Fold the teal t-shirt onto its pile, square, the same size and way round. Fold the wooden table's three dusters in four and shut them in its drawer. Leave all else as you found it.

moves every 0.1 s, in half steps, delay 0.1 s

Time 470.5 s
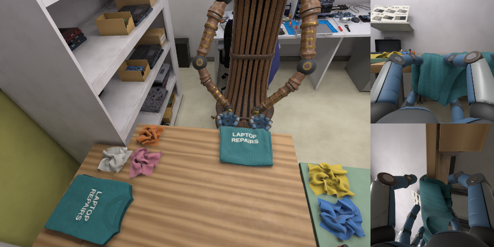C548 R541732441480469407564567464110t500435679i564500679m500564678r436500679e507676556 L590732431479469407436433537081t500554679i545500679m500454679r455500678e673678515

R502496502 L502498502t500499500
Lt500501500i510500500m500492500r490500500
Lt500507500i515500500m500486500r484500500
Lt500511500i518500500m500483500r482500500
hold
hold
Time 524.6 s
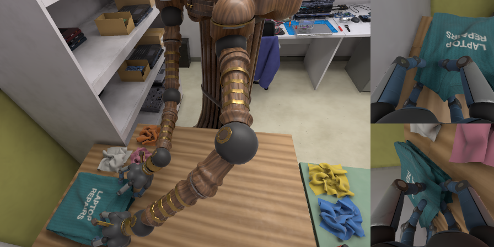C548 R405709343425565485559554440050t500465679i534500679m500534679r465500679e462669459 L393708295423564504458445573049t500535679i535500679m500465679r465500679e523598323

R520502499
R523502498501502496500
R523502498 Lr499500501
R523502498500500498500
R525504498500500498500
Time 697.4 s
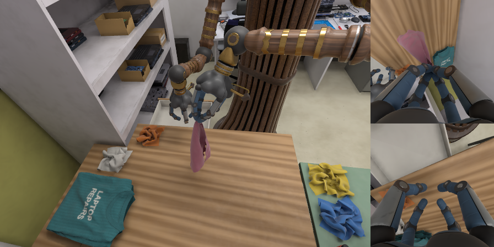C548 R478687434500600500521500402045t500468679i532500679m500532679r468500679e514647528 L500624371454584471533486407001t500509680i513500681m501489679r491499679e627552350

hold
hold
hold
hold
hold
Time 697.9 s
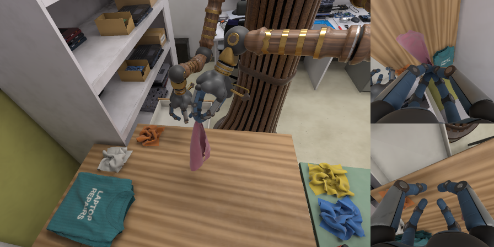C548 R478687434500600500521500402045t500468679i532500679m500532679r468500679e514647528 L500624371454584471533486407001t500509680i513500681m501489679r491499679e627552350

hold
hold
hold
hold
hold
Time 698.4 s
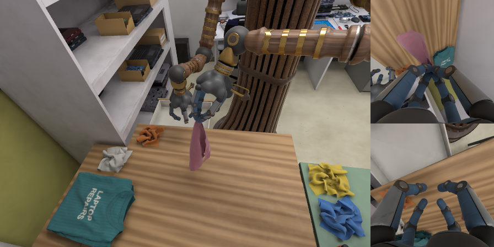C548 R478687434500600500521500402045t500468679i532500679m500532679r468500679e514647528 L500624371454584471533486407001t500509680i513500681m501489679r491499679e627552350

hold
hold
hold
hold
hold
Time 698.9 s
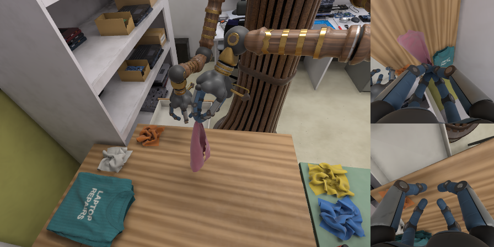C548 R478687434500600500521500402045t500468679i532500679m500532679r468500679e514647528 L500624371454584471533486407001t500509680i513500681m501489679r491499679e627552350

L499498504504492501500
L499498506508486503500
L499498506509482506500
L501498506509480508500
L501498506509480508500
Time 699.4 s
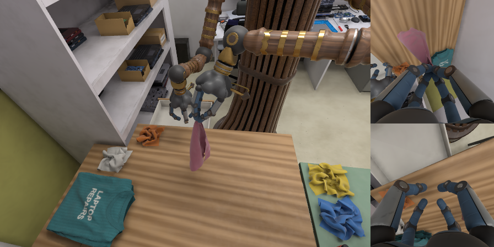C548 R478687434500600500521500402045t500468679i532500679m500532679r468500679e514647528 L500624372454584471544493410001t500509680i513500681m501489679r491499679e627555351

L501498506509478506500
L499498506509478506500
L499498506511476508500
L499498508511476508500
L501498508511476508500
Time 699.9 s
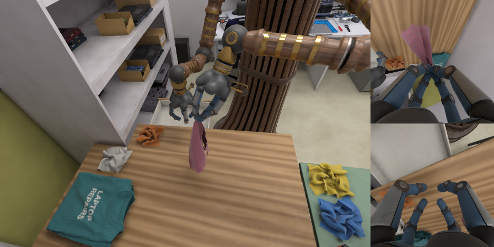C548 R478687434500600500521500402045t500468679i532500679m500532679r468500679e514647528 L500624372455584470562505422001t500509680i512499681m500489679r491499679e627562352

L499498508513474508500
L499498506513472508500e491524505
L499498508513472508500
L499498508513472508500
L499498508513472508500
